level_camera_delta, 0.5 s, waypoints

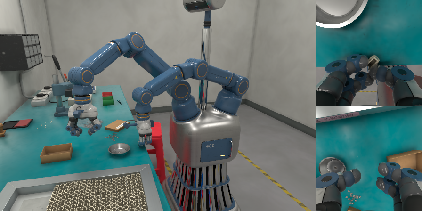R -295 365 767, -2 99 -12, -100 -2 1, 27, tips 0 -26 108, 15 24 110, -15 24 109. L -70 471 877, 0 100 0, -28 0 96, 0, tips 0 12 106, 18 -10 110, -15 -3 105. Camera 486, 0 32 95, 100 1 0

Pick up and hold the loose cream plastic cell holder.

R500500500t500500501i500500500m500500500 L489482490500500500500t500491494i495512493m500504500
